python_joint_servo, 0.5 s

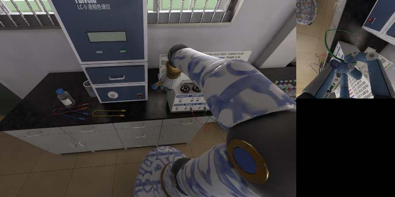R joints -6 -10 -4 113 -4 58 9, 445 1 347, 33 -3 -94, 94 -10 33, 14, tips 0 28 102, 8 0 126, -9 0 126. Torso joints 544. Base. Head -5 47. Camera 19 144 748, 68 -6 -73, -9 -100 0
arm.servo_j([-0.109, -0.168, -0.072, 1.965, -0.063, 1.013, 0.165])
arm.gripper.move(0.014)
arm.move_thumb(0.000, 0.028, 0.102)
arm.move_index(0.008, 0.000, 0.126)
arm.move_middle(-0.009, 0.000, 0.126)
torso.move(0.544)
base.move(0.000, 0.000, 0.000)
head.move(-0.086, 0.821)

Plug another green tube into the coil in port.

arm.servo_j([-0.108, -0.174, -0.074, 1.986, -0.059, 1.024, 0.160])
arm.gripper.move(0.011)
arm.move_index(-0.007, 0.000, 0.115)
arm.move_middle(0.006, 0.000, 0.115)
